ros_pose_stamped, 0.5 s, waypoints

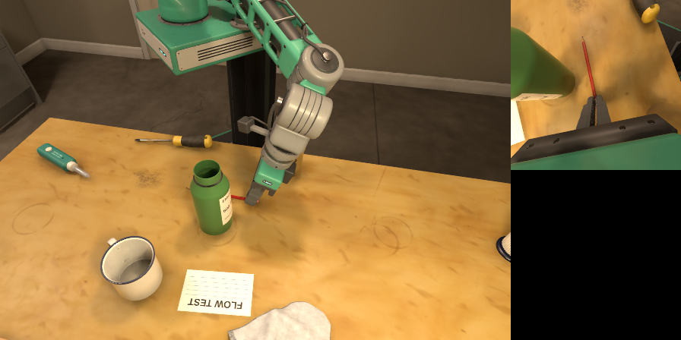R 182 572 755, 24 -25 -94, -72 -69 0, 6. Camera 410 950 1300, -37 -59 -72, -84 54 -1
pose: {position: {x: 0.1824, y: 0.5719, z: 0.7554}, orientation: {x: 0.907, y: -0.385, z: 0.159, w: 0.068}}
gripper: {position: 0.0065}

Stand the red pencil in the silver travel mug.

pose: {position: {x: 0.1490, y: 0.5757, z: 0.9384}, orientation: {x: 0.942, y: -0.331, z: -0.053, w: -0.019}}
gripper: {position: 0.0000}
